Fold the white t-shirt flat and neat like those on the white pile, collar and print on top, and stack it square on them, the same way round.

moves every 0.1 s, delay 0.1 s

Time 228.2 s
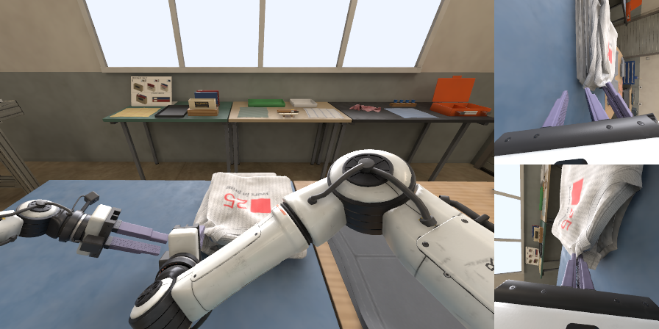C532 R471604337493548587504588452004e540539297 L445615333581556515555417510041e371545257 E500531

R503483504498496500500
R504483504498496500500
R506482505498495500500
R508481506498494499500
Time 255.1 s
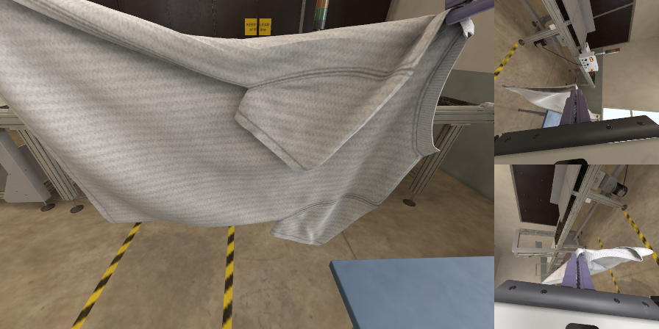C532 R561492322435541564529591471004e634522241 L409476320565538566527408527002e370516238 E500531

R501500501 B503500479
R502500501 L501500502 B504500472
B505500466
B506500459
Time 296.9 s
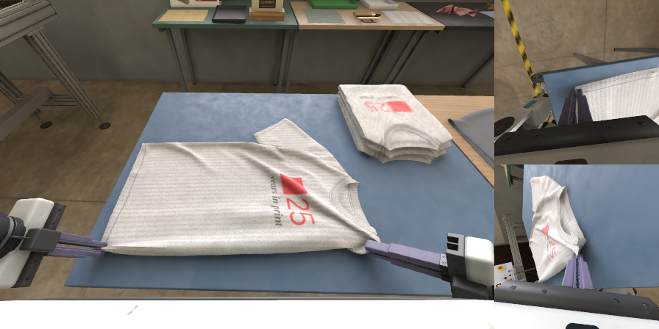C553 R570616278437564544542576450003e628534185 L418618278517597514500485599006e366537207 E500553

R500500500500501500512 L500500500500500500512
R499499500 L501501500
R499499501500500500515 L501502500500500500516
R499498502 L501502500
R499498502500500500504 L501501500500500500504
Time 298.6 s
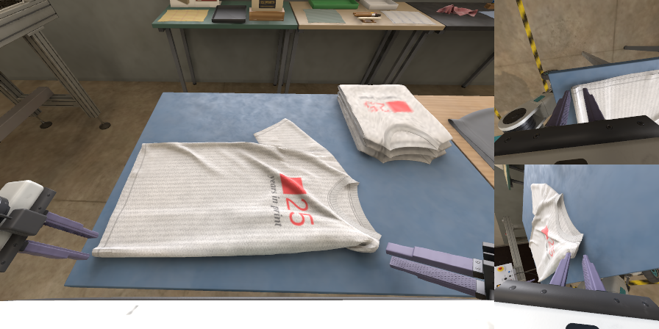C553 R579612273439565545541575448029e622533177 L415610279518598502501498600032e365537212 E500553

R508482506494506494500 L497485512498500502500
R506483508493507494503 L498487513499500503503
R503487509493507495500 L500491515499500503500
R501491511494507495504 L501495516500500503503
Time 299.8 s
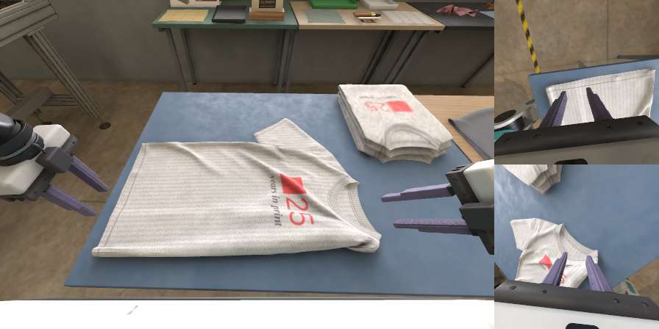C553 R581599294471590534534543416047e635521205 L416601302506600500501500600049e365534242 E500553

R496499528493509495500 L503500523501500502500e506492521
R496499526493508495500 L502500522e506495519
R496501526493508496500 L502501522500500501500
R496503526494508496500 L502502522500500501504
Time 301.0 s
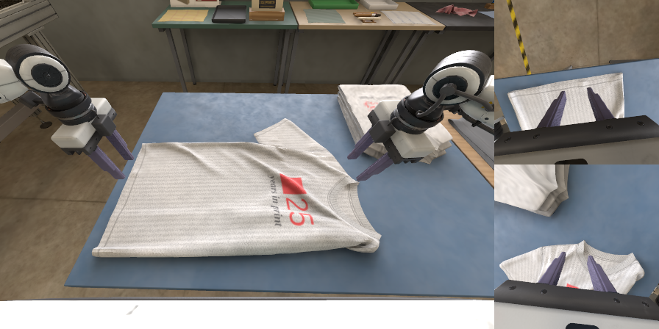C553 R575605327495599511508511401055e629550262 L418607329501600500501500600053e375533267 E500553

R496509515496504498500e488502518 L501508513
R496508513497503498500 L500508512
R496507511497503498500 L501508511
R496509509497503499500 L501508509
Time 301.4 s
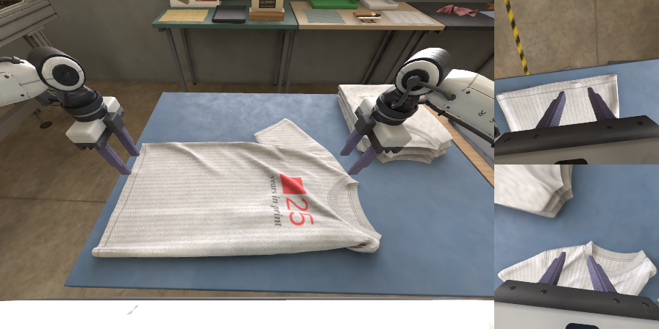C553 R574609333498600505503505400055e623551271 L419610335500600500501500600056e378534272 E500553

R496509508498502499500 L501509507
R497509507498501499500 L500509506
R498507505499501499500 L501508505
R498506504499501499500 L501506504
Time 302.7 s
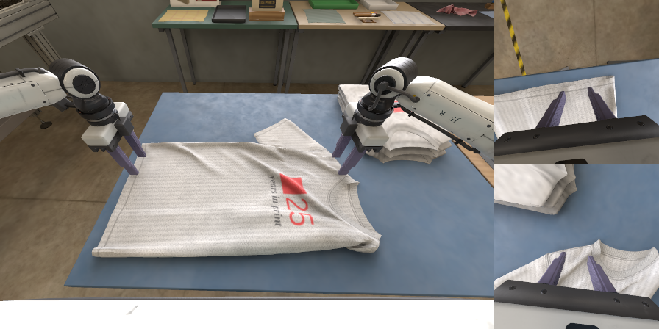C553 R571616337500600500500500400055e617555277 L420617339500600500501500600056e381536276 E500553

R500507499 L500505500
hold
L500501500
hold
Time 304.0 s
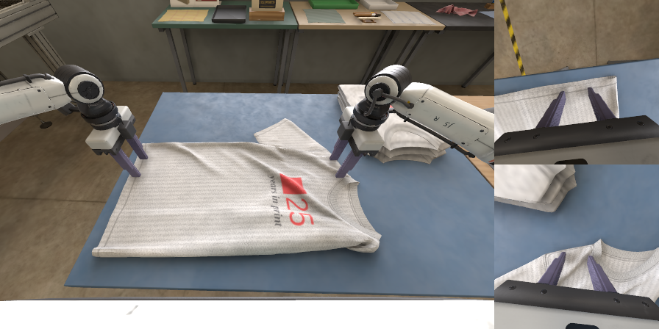C553 R571619337500600500500500400055e616556277 L420619339500600500501500600056e381537276 E500553

R500503500 L500503500e500497500
R500504500 L500504500
R500504500 L500503501
R500504500 L500504500
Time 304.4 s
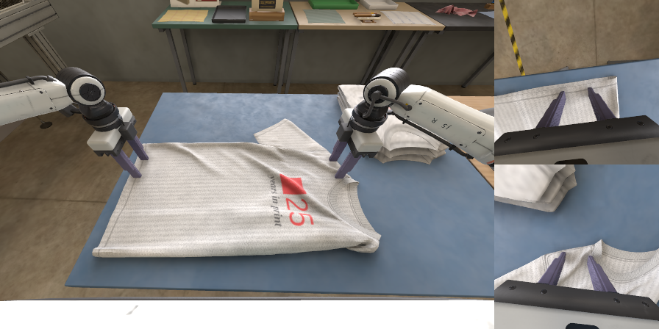C553 R571620337500600500500500400055e616556277 L420620339500600500501500600056e381537276 E500553

R500504500 L500504500500500500497
L500503500500500500496
L500502500500500500509
hold
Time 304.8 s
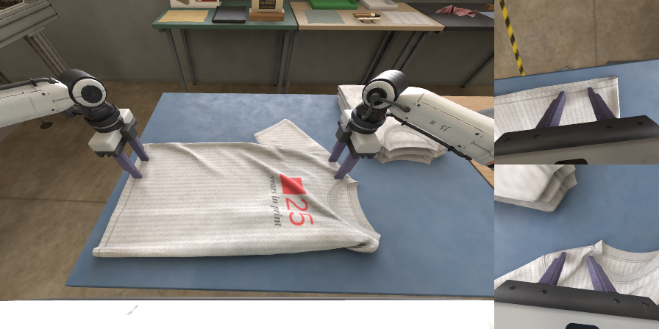C553 R571621337500600500500500400055e616557277 L420621339500600500501500600056e381538277 E500553

hold
hold
hold
R500502499500500500496 L500503498500500500496
R500502498500500500491 L500503498500500500490
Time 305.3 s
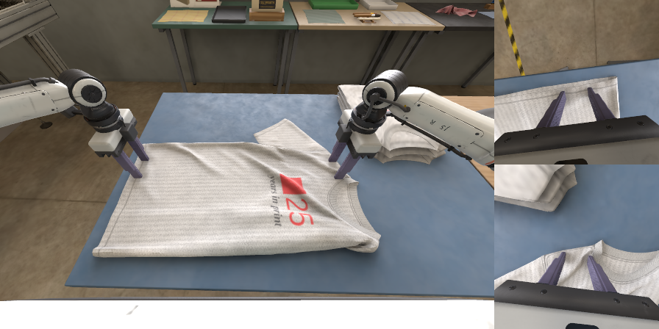C553 R571621337500600500500500400055e616557277 L420621339500600500501500600055e381537277 E500553

R501502497 L500503497
R501502497500500500490 L500503496499500500490
R500502497 L500503497499500500493
R500502497499500500495 L499503497500500500492
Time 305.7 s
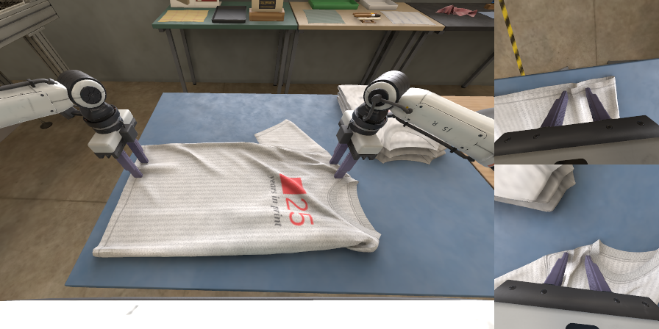C553 R571621336500600501500501400042e617557276 L420621338500600500501500600045e381537276 E500553

R500502497 L499503496
R500502497500500500495 L500503496499500500490
R500502497 L500503497
R500502497499500500496 L500503497500500500495
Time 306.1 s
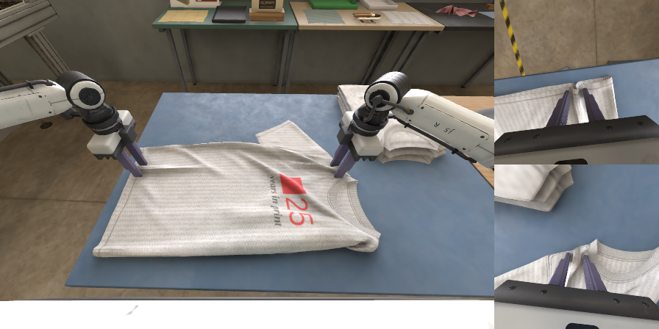C553 R571621335500600501500501400032e617557276 L420621338500600500501500600032e380537276 E500553

R500502497 L500503496
R500502497500500500495 L499503496499499500496
R500502497
R501502497500500500496 L500503497499500500495
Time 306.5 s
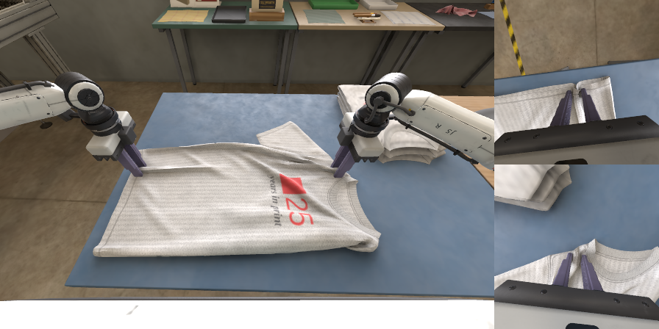C553 R571621334500600501500501400023e618557275 L420621337500600500500500600024e380537275 E500553

R501502497 L500503496
R500502497499500500495 L500503496500500500495
R500502497 L500503496
R500502497500500500495 L499503497499500500495
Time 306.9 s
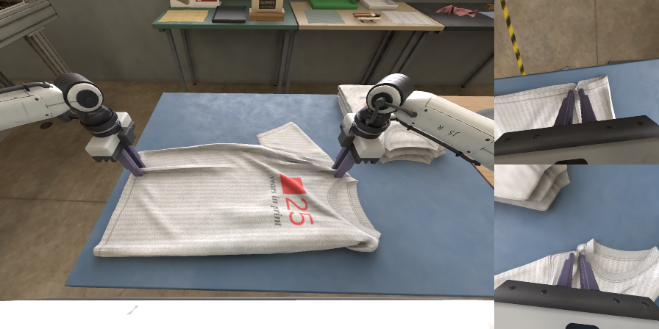C553 R571621333500600500500500400015e618557275 L420621336500600501501499600014e379537274 E500553

R500502497 L499503497
R500502497499500499497 L500503497500500500497
R500502497 L499503496
R500502497 L499503496
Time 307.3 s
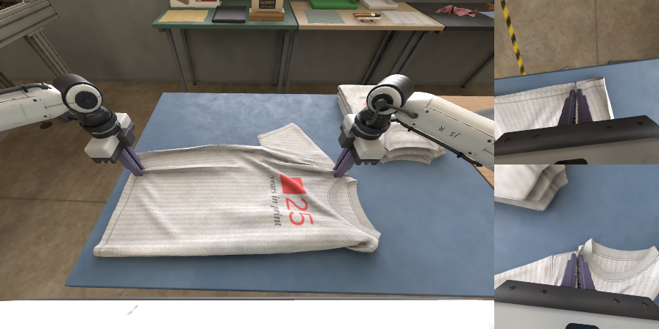C553 R571621332500600500500500400005e619557274 L420621335500600501501499600005e379537274 E500553

R500502497500500500500 L499503496
R500502497
hold
L500503498
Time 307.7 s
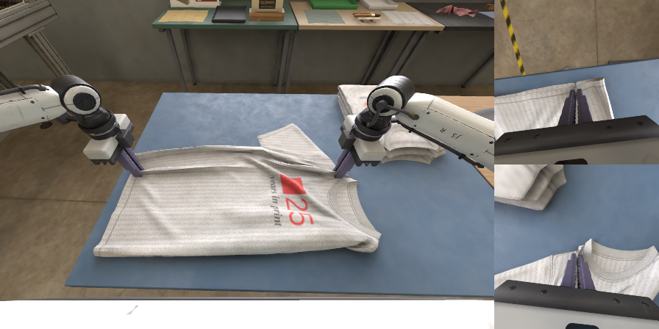C553 R571621331500600501500501400005e619557274 L420621334500600501501499600005e378537273 E500553

hold
L499503498499500500500
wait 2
R500500498 L500501498
R500498498 L499498498
R501494498 L499494498
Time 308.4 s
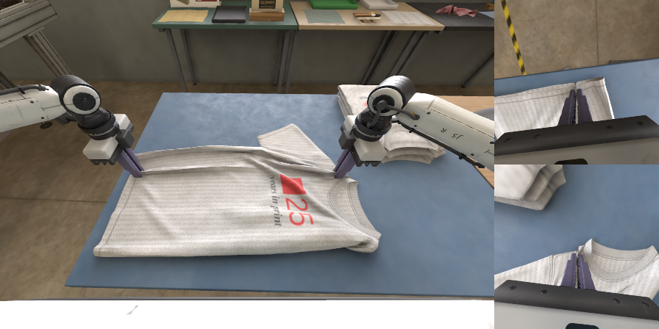C553 R571621331500600500500500400005e619556274 L420621333500600500501500600005e378537273 E500553

R501491498 L500491498
R501489498 L500489497
R500488497 L499488496
R500486494 L499487495
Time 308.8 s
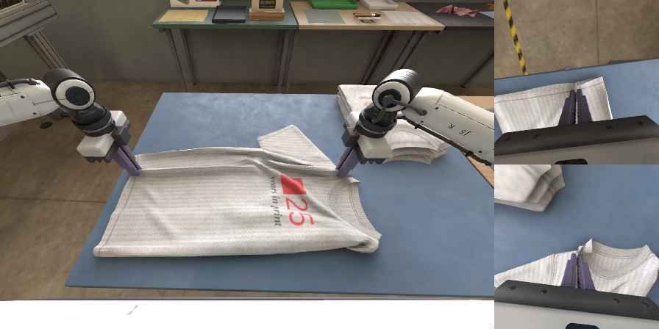C553 R571617330500600500500500400005e620555273 L420617332500600500501500600005e377536271 E500553

R501485491 L500486492
R501485490 L500485489
R501484488 L499484488
R500483487 L499483488
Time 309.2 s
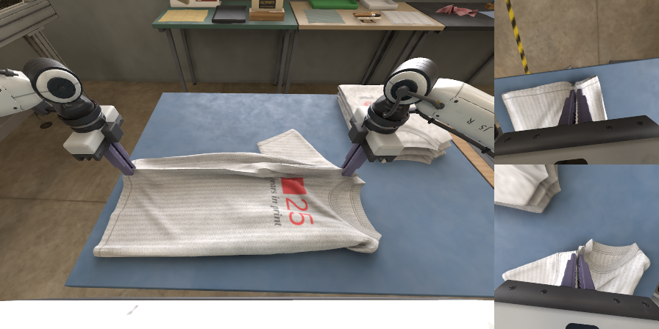C553 R571610326500600500500500400005e622553272 L419611328500600500501500600005e375535268 E500553

R501483486 L499482486
R501482486 L499481486
R501480486 L499481485
R501480484 L499481484
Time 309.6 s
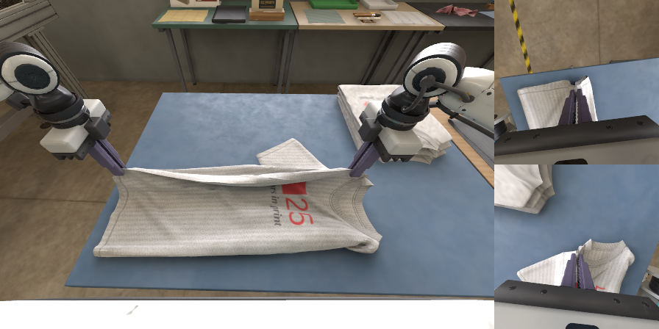C553 R572602320500600501500501400005e624550269 L419602322500600501501499600005e373533264 E500553

R501481483 L499480484
R501480483 L499480483e495493488
R501480482 L499480483e495491487
R501481482e506488493 L499481481e496495488
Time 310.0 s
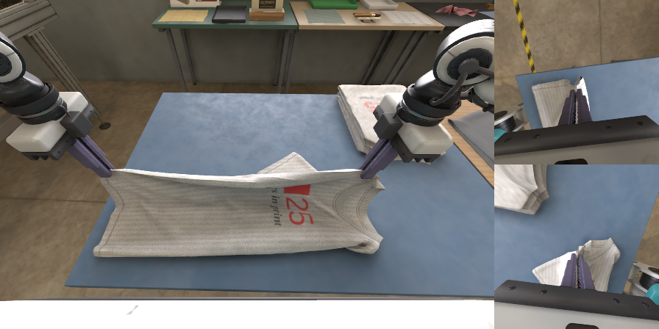C553 R572594313500600501500501400005e627547266 L418594315500600501501499600005e370530258 E500553

R500481481e507484492 L500481480
R500481480 L500481481
R500481480 L500481481
R500481480 L500482480
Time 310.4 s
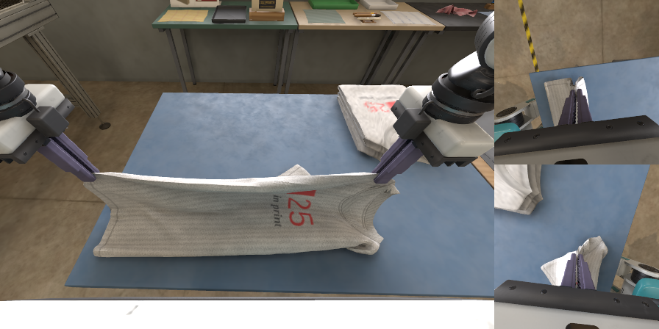C553 R572585304500600501500501400005e630541263 L418585307500600501501499600005e368529252 E500553

R501482480e505489492 L499482480
R501483481e506485491 L499482480
R500483481 L500482481
R500483481 L500484481
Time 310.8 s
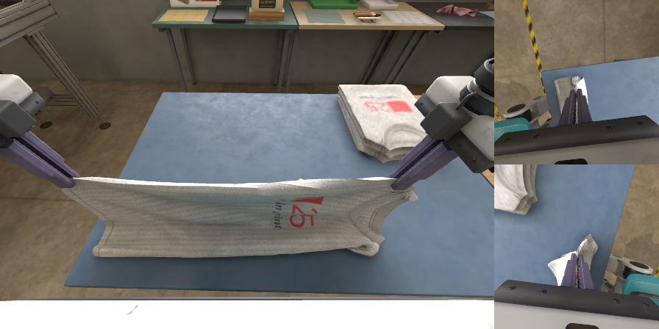C553 R572577296500600501500501400005e632536259 L418577298500600501501499600005e366528247 E500553

R500484481 L500485482
R500485482 L500485482
R501486483 L500485483
R500486484 L499486483
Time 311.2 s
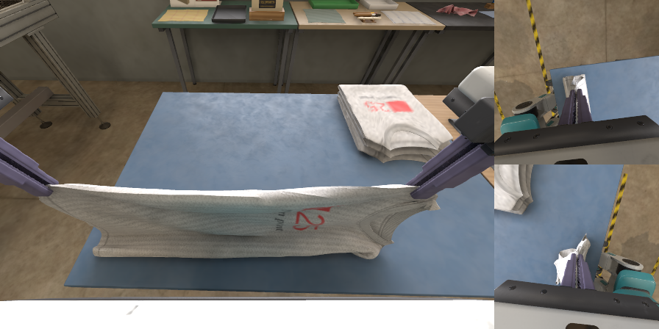C553 R572570288500600501500501400005e633533256 L418570290500600501501499600005e365528243 E500553

R500487484 L499487484
R500488485 L500488486
R500489487 L500489487
R500490489 L500490488
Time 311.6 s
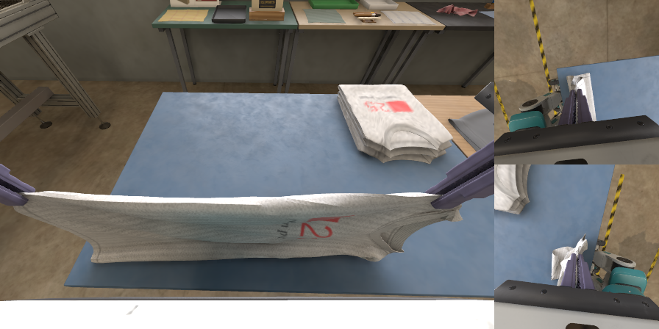C553 R572564281500600501500501400005e634531255 L418564283500600501501499600005e365528240 E500553

R501491490e502492494 L500491489
R500493491e503492493 L500493491
R500494492e501494495 L500494492e500496496
R500495494e501496497 L500495495e500495496
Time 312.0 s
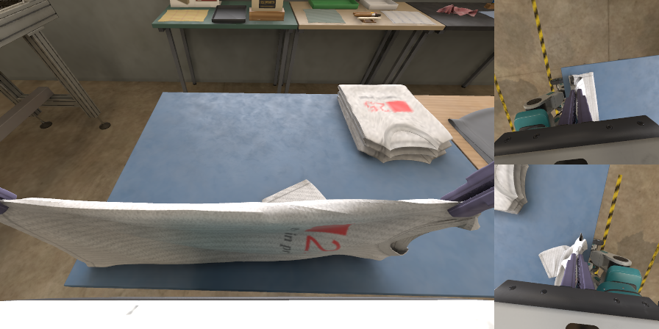C553 R572561277500600501500501400005e634528253 L418561279500600500501500600005e365528239 E500553

R500496496 L500496496e500496496
R500498498
R500499499
L500500500
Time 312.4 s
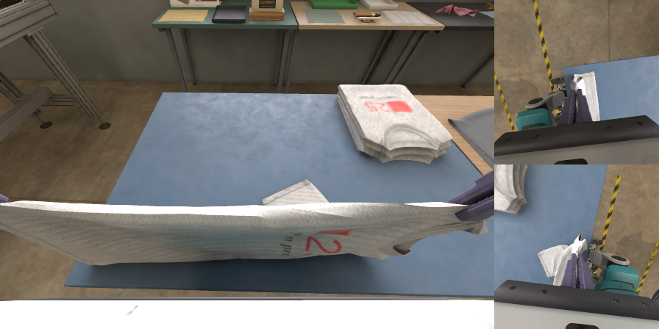C553 R572560275500600500500500400005e634527252 L418560277500600500501500600005e364526237 E500553

hold
hold
hold
hold
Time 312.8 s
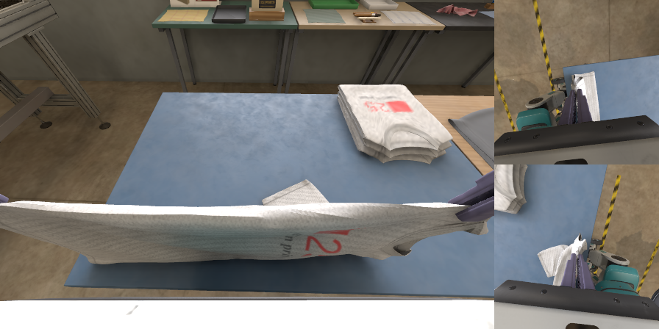C553 R572559275500600500500500400005e634527252 L418560277500600500501500600005e365526237 E500553

hold
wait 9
R500502501 L500502501
R501505502 L500505502
R501508503 L499508503
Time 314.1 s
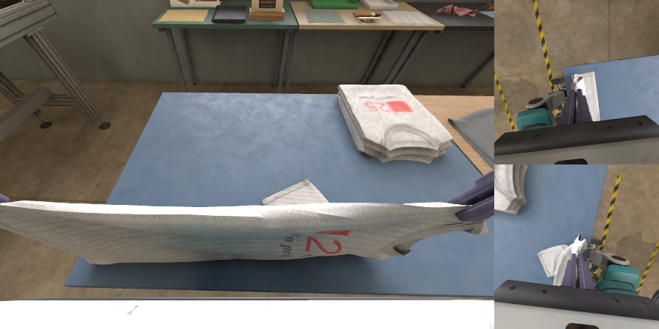C553 R572560275500600500500500400005e634527252 L418560278500600500501500600005e364526237 E500553

R501508504 L499508504
R500507505 L499507505
R500506507 L499506507
R501506510 L500506510
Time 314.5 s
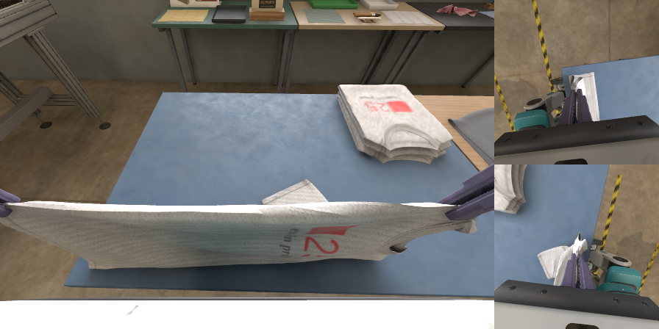C553 R572563277500600500500500400005e635528251 L418563279500600500501500600005e364527237 E500553

R501506512 L500506512
R500505515 L500505515
R500505516 L500505516
R500507516500500500500 L499506516
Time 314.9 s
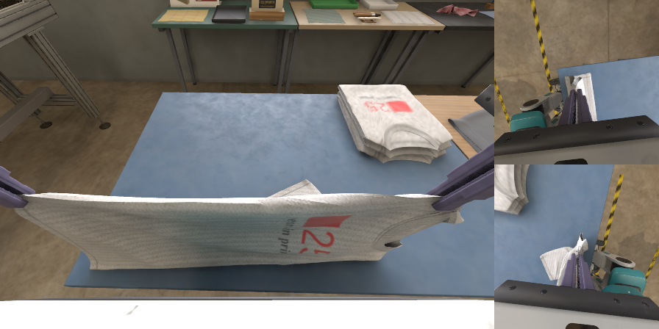C553 R572566282500600500500500400005e634529253 L418566284500600500501500600005e365527239 E500553

R500508515 L499508515
R500509515500500500500 L500510515499500500500
R500510515499500500500 L500511515
R500512515 L500512515499500500500
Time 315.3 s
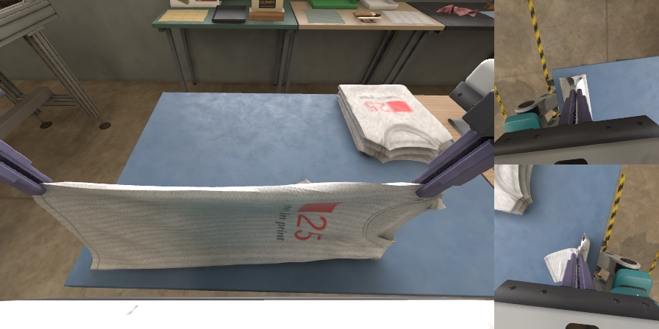C553 R572569289500600499500499400005e633531256 L418569291500600499501501600005e366525243 E500553

R500513515498500500500 L500513515499500500500
R500514516498500500500 L500513516498500500500
R500514516498500500500 L500513516498500501500
R501514515498500500500 L500514515498500501500
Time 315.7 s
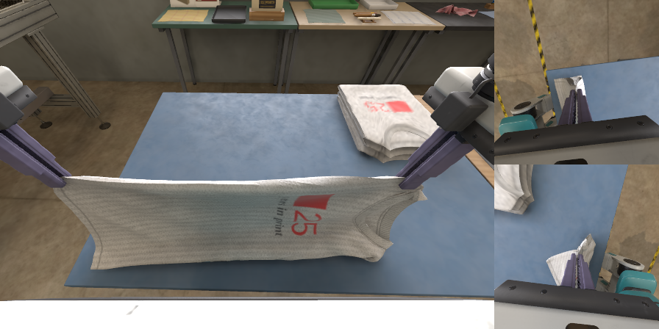C553 R572575296500600496500496400005e632533260 L418575298500600496501504600005e367525248 E500553

R501514515 L500515515498500500500
R500515515498500500500 L499515515498500500500
R500516516498500500500e495502509 L499515515498500500500
R500516516498500500500 L500516516498500500500e505496512
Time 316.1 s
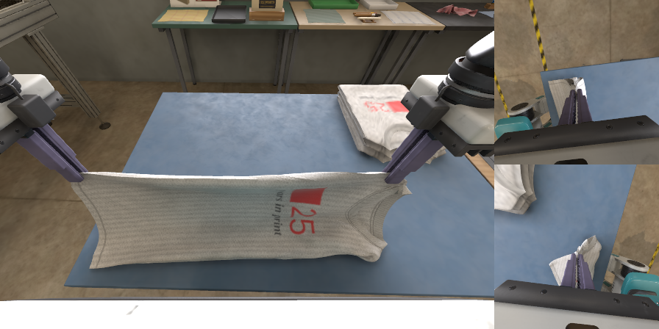C553 R573581302500600492500492400005e630536264 L418581305500600492501508600005e369524254 E500553

R500515515498500500500 L500517515498500500500
R500517514498500500500 L500516515498500500500
R500517514498500500500 L500517514498500500500
R500516514498500499500 L500516514498500500500
